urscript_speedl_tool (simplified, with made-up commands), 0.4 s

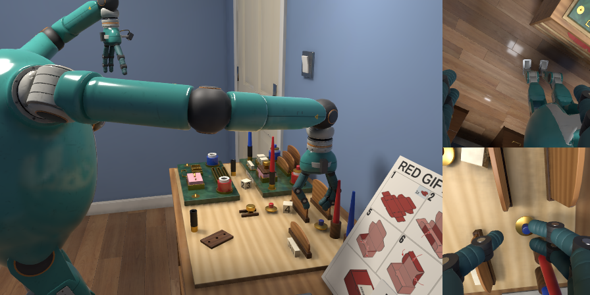R 231 426 836, -1 100 1, 100 1 8, 28, tips 0 -23 145, 12 21 146, -12 22 146. L -392 124 1352, 0 100 -1, 62 -1 -78, 126, tips 0 75 145, 12 -74 147, -12 -74 147. Base. Camera 507, -1 31 95, 100 3 0

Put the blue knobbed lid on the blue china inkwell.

right: speedl(in_tool([-0.021, 0.020, 0.030, 0.01, -0.02, -0.02]), a=5)
right: rq_move(198)
right: set_thumb([0.000, 0.000, 0.000])
right: set_index([0.000, 0.000, 0.000])
right: set_middle([0.000, 0.000, 0.000])
left: speedl(in_tool([0.000, 0.000, 0.000, 0.00, 0.00, 0.00]), a=5)
left: rq_move(0)
left: set_thumb([0.000, 0.000, 0.000])
left: set_index([0.000, 0.000, 0.000])
left: set_middle([0.000, 0.000, 0.000])
set_base([0.000, 0.000, 0.000])
